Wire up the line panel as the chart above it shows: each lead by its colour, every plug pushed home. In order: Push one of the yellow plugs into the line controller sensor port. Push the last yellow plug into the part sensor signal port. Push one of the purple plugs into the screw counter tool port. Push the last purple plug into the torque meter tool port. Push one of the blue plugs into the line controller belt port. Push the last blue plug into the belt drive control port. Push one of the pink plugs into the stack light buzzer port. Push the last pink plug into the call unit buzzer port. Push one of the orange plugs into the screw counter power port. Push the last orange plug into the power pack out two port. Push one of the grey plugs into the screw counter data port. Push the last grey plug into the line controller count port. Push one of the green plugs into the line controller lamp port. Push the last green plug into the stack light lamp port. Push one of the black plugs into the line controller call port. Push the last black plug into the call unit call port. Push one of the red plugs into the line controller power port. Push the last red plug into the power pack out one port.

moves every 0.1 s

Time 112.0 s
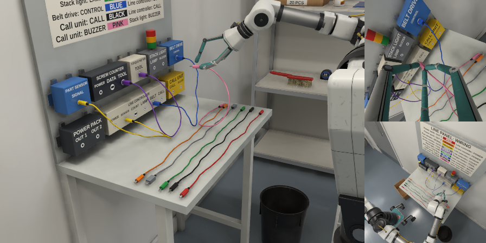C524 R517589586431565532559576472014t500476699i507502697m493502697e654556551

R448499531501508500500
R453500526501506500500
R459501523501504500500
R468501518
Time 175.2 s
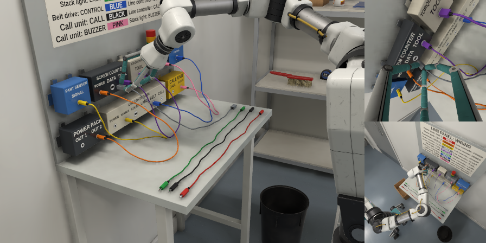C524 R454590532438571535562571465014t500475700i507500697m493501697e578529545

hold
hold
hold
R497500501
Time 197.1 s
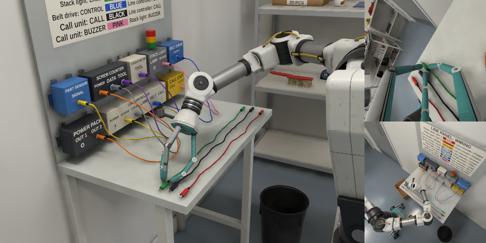C524 R486636467465570437534572561018t500485699i513508700m487507700e589566554

R499511497
R500507498
Rm499501500
hold
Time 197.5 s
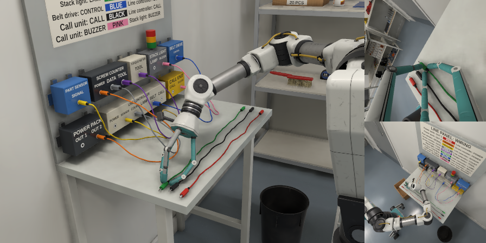C524 R486638467465570438534571562016t500485699i513505699m487505699e588567553

Ri501503501m499503501
Rm499504501
Ri501504501m499505501
Rt500491500i482492493m518492493
hold
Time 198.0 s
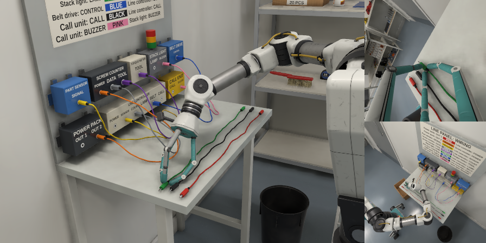C524 R486638467465570438534571562012t500482699i509504697m491504697e588567553

Ri485493494m515493494
Rt500498500i487499495m513499495
Rm512500496
hold
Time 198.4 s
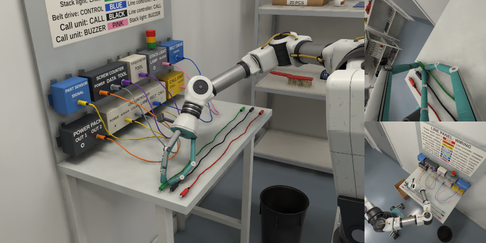C524 R486638467466570438534571562013t500476699i507501696m493501697e587567553

hold
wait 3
R500493499
R500485499
R500476503500501500500
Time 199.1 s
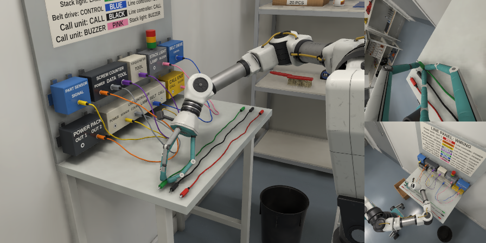C524 R486636467465570438534571562013t500476699i507501696m493501697e588566553

R500469507500503500500
R499462515500507500500
R499457522499511501500e522475506
R504455531499515500500e533472507
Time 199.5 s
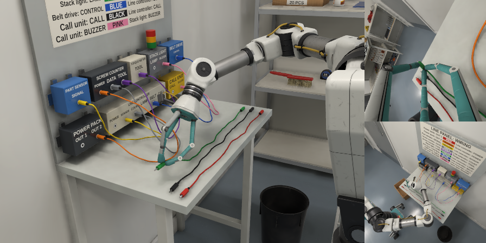C524 R485623473460570441539571558013t500476699i507501696m493501697e592560555

R509455536499519500500
R515459539500522500500
R519466539500524500500
R522474539500524500500
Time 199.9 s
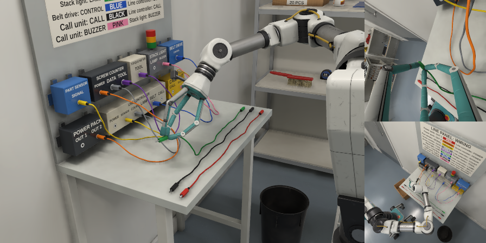C524 R488611487446570453552572546013t500475699i507501696m493501697e606550557

R523480539500524500500
R524486540501524499500
R525490541501524499500e546486495
R525493542500524499500
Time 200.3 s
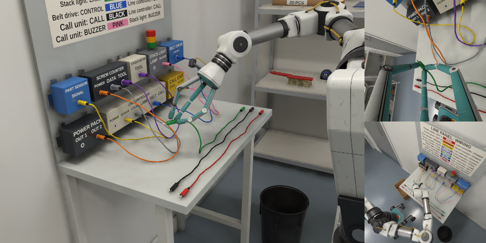C524 R495606503435570470563572530013t500475699i507501696m493501697e622544557

R526495542500524500500
R526497542500524499500
R525499542501525499500
R524501542501525499500
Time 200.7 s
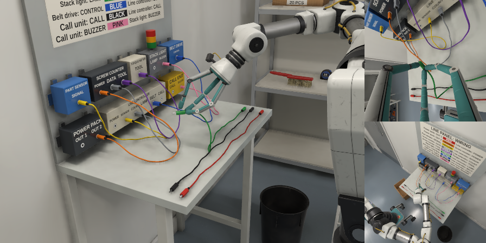C524 R503606519429570489569571511013t500475699i507501696m493501697e636543555

R523503542501525499500
R522506541500524500500
R519509540500524500500e517504494
R514517539500525499500
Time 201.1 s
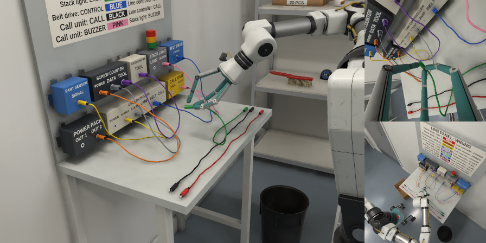C524 R509609535429570509569571491013t500475699i507501696m493501696e645545554

R505523538501525499500
R489527538501523499500
R473527540501520500500
R458523539501516500500e444491512
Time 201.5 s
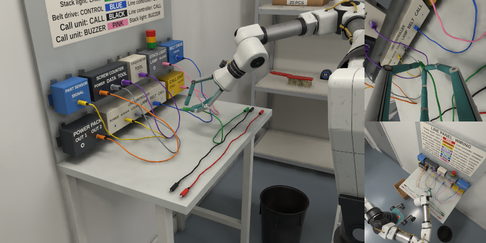C524 R505618550434570526565571474013t500475699i507501696m493501697e638544555

R450518536501513501500e438491509
R447513533501510501500e438494506
R449510530501508501500e443498503
R455509526e452501501
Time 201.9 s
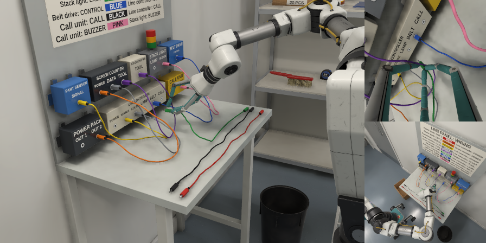C524 R490623560437570533562571467013t500475699i507501696m493501697e617541557

R461506523501504500500
R470504518
R476501514
R486499508
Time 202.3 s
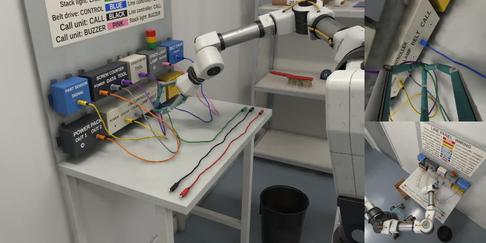C524 R477625568438570536561571465013t500476699i507501696m493501697e605542556

R493498503500500501500
R498498500
hold
hold
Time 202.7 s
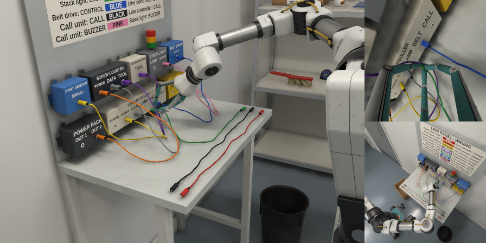C524 R476625568438570536560572465013t500476699i507501696m493501697e603542556

R497499500502498502500
R494500502503497504500
R493501504502497504500
R493501504502498503500
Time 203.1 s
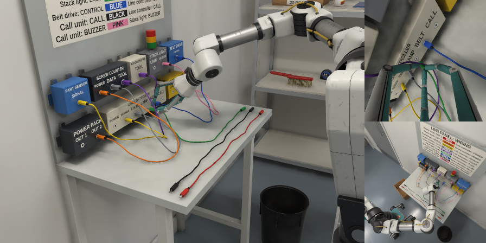C524 R474625569434567535559574468013t500476699i507501696m493501697e604543556

R493500503
R493498502
R493497503
R494497503e494499499
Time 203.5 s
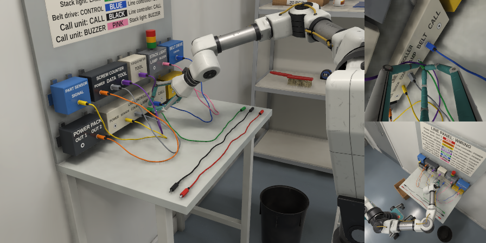C524 R471625571434566536558575469013t500476699i507502696m493501697e602544556

Re495498499
hold
hold
hold
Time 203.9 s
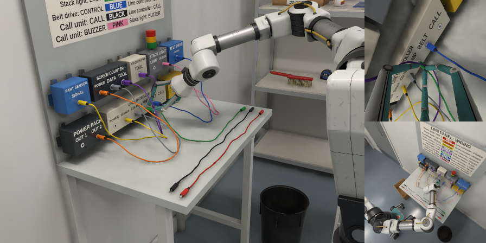C524 R471625571434566536558575469014t500476699i507503696m493502697e601543556

R495497502
R491495504
R489494506
R490494505
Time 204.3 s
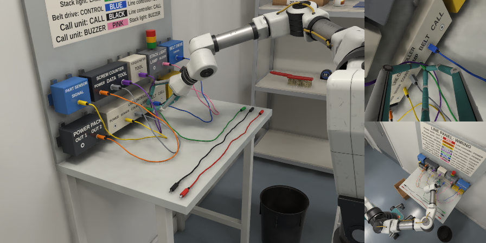C524 R469624572434566535559575469016t500476699i506506696m492506697e600543555

R490493506
R489494506i488492495m513493495
R488494506m513491495
R490494505
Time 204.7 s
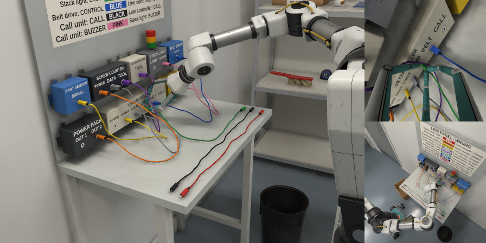C524 R468623573434567535559574469019t500476699i506509696m492509697e598543555

R490494505i488491495m513492495
Rm513490495
hold
hold
R496500501t500503500i509497503m493497502
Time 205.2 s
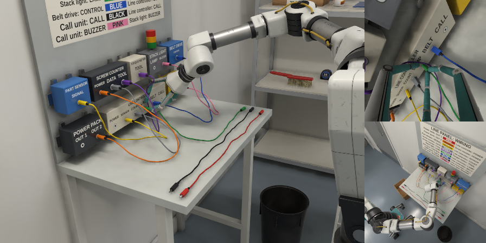C524 R467623573435567535559574469022t500476699i506512697m492512697e598543555

R500503498t500505500
R503505496t500505500
R508506493t500505500
R509501493t500502499i497498499m502498499
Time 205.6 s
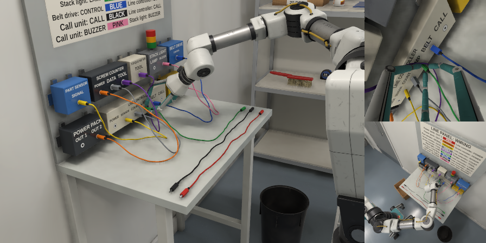C524 R467624573434566535558575469022t500482699i515509699m485509699e599544555

R508499494t500508497i487492496m513493496
R506494495t500502500i498498500m502499500e505496500
R508486494t500507498i493496497m507496497
R514479490t500497502i505504502m494504502
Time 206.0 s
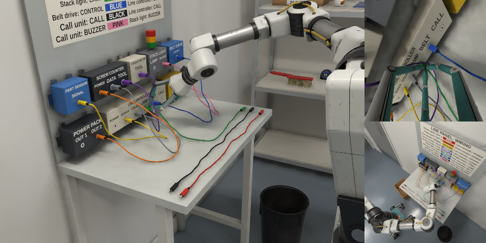C524 R470623572434566536558575469008t500488698i508504698m492505697e601543556

R522478484t500497502i505503502m495503502
R533481478
R542484472e541495501
R551488466500501500500e546497500
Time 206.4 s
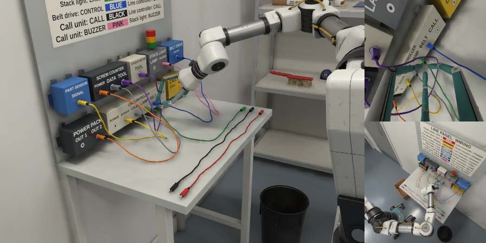C524 R480617566434566536558575469017t500485700i513507699m487507699e611540556

R555490463500502500500e549501499
R558492461500505500500e547505498
R557489462500508501500e543506496
R555481467501513501500e533501495
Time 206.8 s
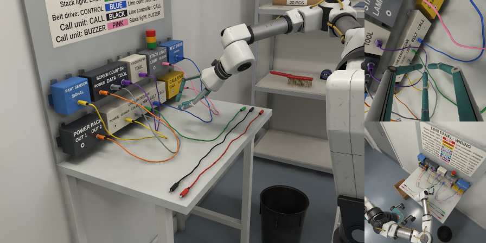C524 R499614555435565539556576467017t500485700i513507699m487507699e627541556

R550471475501517501500e522495495
R539464488501521500500
R529460500500524499500
R524463511500525499500
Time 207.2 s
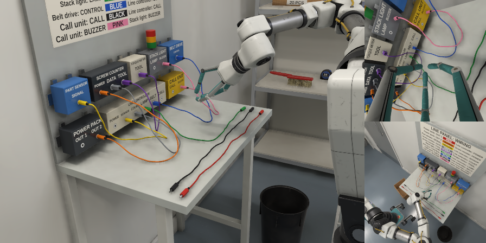C524 R515604551444564552546577456017t500485700i513507699m487507699e631538555

R523469518499526499500
R526476522500526499500e494489499
R528482526500526499500e495489498
R530488528500525499500
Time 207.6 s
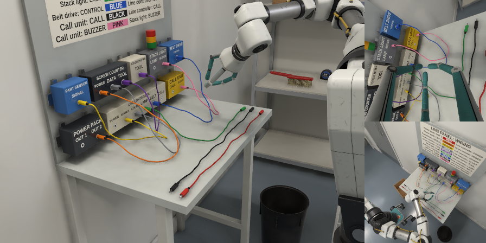C524 R524595560461565566532576444017t500485700i513507699m487507699e628533554

R532492530500525500500
R533496531500525500500
R534498533500526500500
R533501532500526499500e501503501
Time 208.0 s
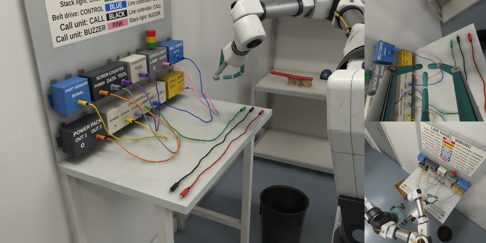C524 R536594572482565574515576436017t500485700i513507699m487507699e629533554

R532504531500525499500e499504501
R530509529500525499500e496505502
R527514528500525500500e492505502
R524520526500525500500
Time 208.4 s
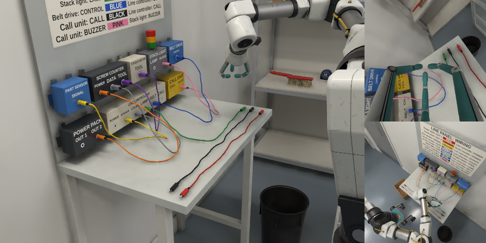C524 R547597583504566575496575434017t500485700i513507699m487507699e628534555

R521526523500525500500
R517535519500525500500
R513544516500525500500
R509551512501523499500
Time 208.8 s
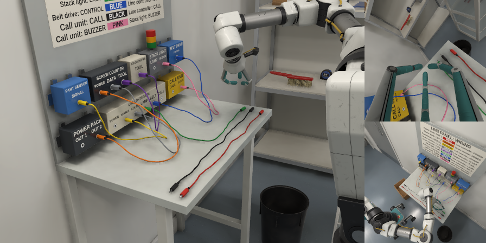C524 R554606590523566571479575437017t500485700i513507699m487507699e621538556

R506554508502520499500
R502552503502516499500e469523504
R499546498502511500500e472520502
R497537495501506500500
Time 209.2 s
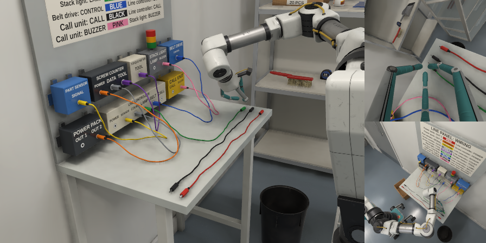C524 R557625592541565565466576445017t500485700i513507699m487507699e609545557

R497528494
R498517496
hold
hold
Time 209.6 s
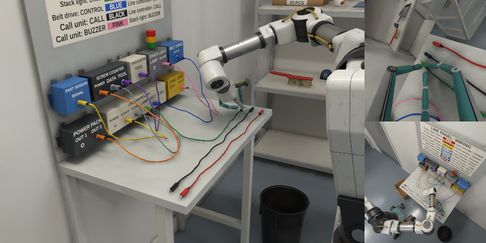C524 R556633591542564564465577446017t500485700i513507699m487507699e606548557

hold
hold
R503498503
R505499507
R506504509
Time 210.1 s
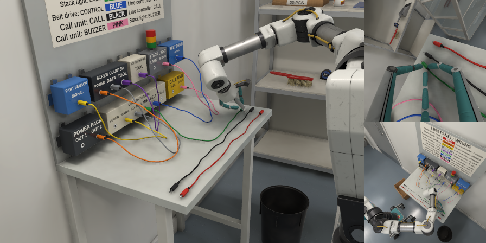C524 R556633592542564564465576446017t500485700i513507699m487507699e606549557

R504510508
R503512504
R501511502
hold
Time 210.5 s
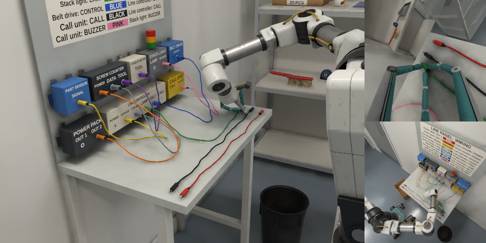C524 R557637595542564564465577446017t500485700i513507699m487507699e607550557

R500503499
Rm499502501
R501501499i500503501m499503501
Ri500504501m499504501
Ri500505501
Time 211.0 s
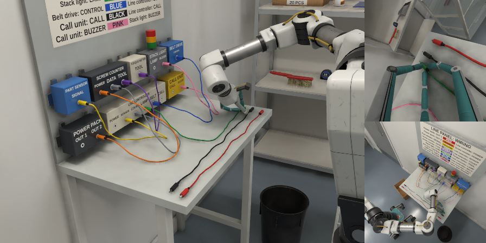C524 R557638594542564564465577446016t500485700i513505699m487505699e607551557

Rt500491500i481493493m518492493
hold
Rm515493494
Ri488498495m513499495
Ri488500496
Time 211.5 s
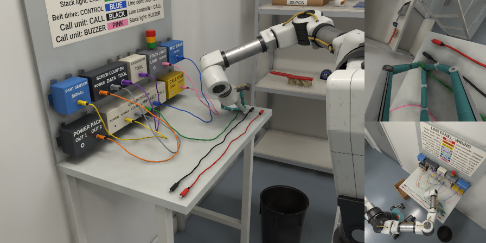C524 R558638595542564564465576446013t500476700i507500697m493500697e607551557

hold
Rm512499496
Ri487499496
hold
hold
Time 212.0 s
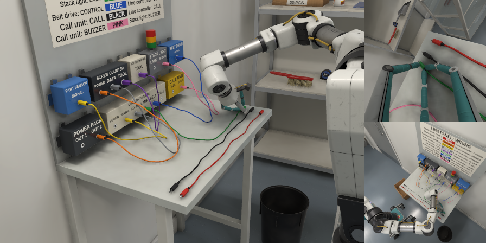C524 R558638595542564564465576446013t500476700i507501697m493501697e607551557

R500492499
R499485498
R496475497500499500500
R492468495500497500500
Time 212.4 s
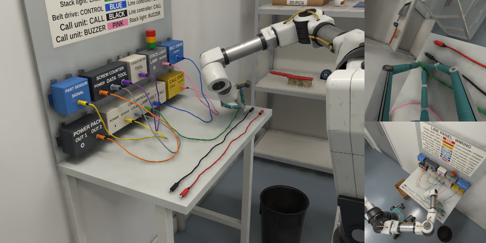C524 R557635594542564564465576446013t500476700i507501697m493501697e607549557

R486460492501493500500e503481498
R481455489501489500500e503477497
R479454486501483500500
R480455485500479500500
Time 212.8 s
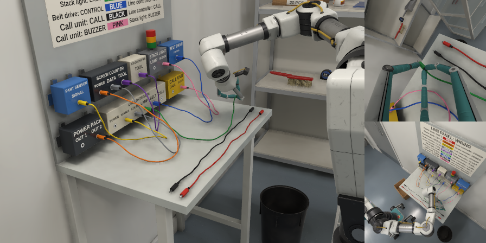C524 R551621592534564569471577443013t500476700i507501697m493501697e609542557

R484460485500477500500
R488465486500476500500
R490470485500476499500
R491473485500476499500
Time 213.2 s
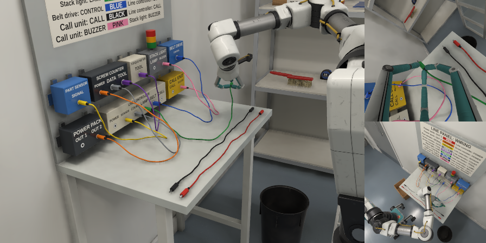C524 R545609588514564575488576437013t500476700i507501697m493501697e618537556

R491475484500476500500
R490477483500476500500
R489479481501475500500
R488481480501475500500e533501494
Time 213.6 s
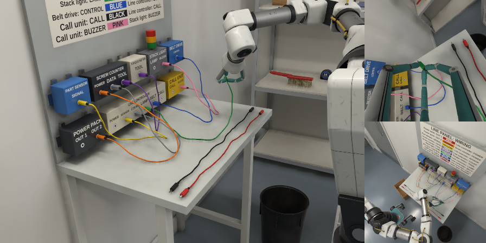C524 R540602582493564576507576436013t500476700i507501697m493501697e628536555

R488483479500475500500
R487484479500476500500
R486484479500475500500
R486485479500475501500
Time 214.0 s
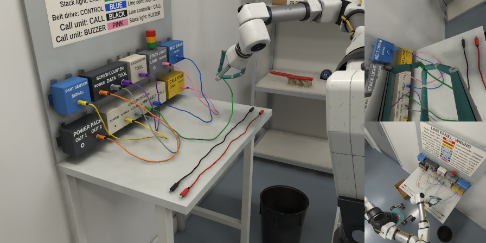C524 R535597575471564571525577441013t500476700i507501697m493501697e638537554

R485485480500475501500
R485485482500475501500
R483484484500475500500
R479483489500476500500
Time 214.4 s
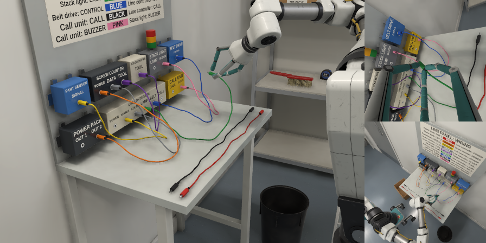C524 R529592569452564560540577450013t500476700i507501697m493501697e648542552

R468485501500477500500e507504498
R456489513500479500500e494495502
R447494525500482501500
R444497531500486501500
